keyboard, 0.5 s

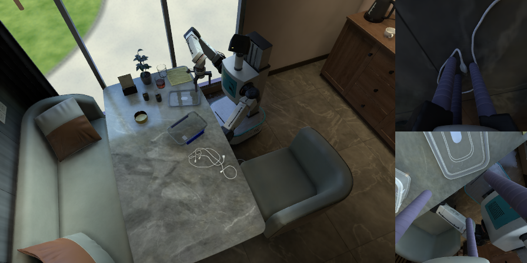R -36 1292 1253, 0 100 0, -51 0 86, 116. L 131 2200 868, -1 100 0, 97 0 22, 33. Camera 2218, -4 84 54, 100 5 0

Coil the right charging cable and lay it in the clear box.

L> d2 f3 x7
